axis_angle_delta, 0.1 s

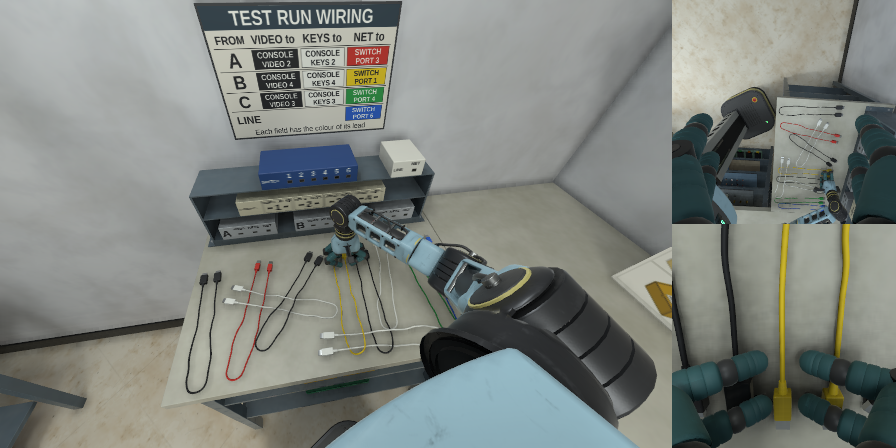R 472 -365 -4, -3 1 -100, 48 88 -1, 20, tips 19 -18 109, 19 18 108, -19 18 108, -19 -17 107. L 500 277 574, 0 0 -100, 91 -43 0, 112, tips 19 66 131, 19 -66 131, -19 -66 131, -19 66 131. Base. Head -38 45. Camera 118 -50 648, 56 -44 -71, -62 -79 0

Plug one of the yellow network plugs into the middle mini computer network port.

right position: -0.1 0.0 -0.5; rotation: 0.51 0.64 -0.57 0.1; gripper: 2.1; thumb: 0.0 0.0 0.0; index: 0.0 0.1 0.0; middle: 0.0 0.1 0.0; ring: 0.0 -0.2 0.3
left position: 0.0 0.0 0.0
base: 0.0 0.0 0.0
